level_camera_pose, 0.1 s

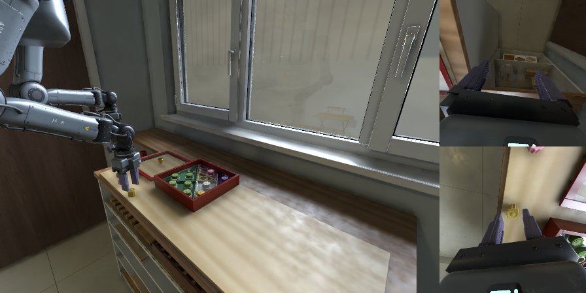R -346 407 672, 0 100 0, 35 0 94, 41. L -623 336 1137, 0 100 0, -67 0 74, 94. Base. Camera 1206, 0 35 94, 100 -1 0
R413602418500600500535500594041 L344584534500600500433500574094 B500500500

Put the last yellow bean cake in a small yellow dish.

R413605418500600500535500594041
